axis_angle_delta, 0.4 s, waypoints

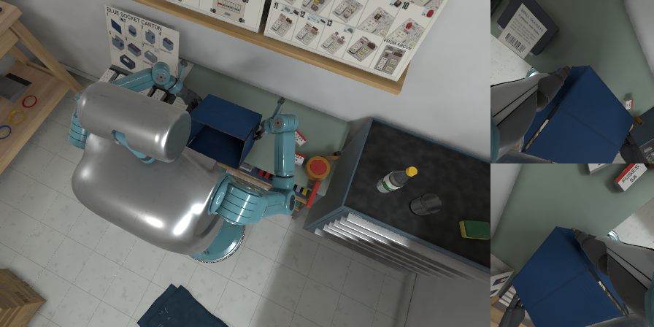R 398 -84 1082, -1 97 -25, 0 -25 -97, 30, tips 56 104 74, 27 144 97, 4 154 100. L 394 103 1081, 3 -97 -26, 1 -26 97, 29, tips 55 -104 74, 27 -142 98, 5 -153 102. Base. Camera -85 -326 2072, 30 16 -94, 44 -90 -1

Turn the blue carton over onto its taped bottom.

right position: 3.3 0.7 -1.9; rotation: 0.08 1.00 0.01 24.4; gripper: 1.5; thumb: 0.0 0.1 0.0; index: 0.0 -0.3 0.3; middle: 0.0 -1.1 1.1
left position: 3.3 -0.7 -1.8; rotation: -0.12 0.99 0.00 24.7; gripper: 1.4; thumb: 0.0 0.0 0.0; index: 0.0 0.0 -0.1; middle: 0.1 1.5 1.4
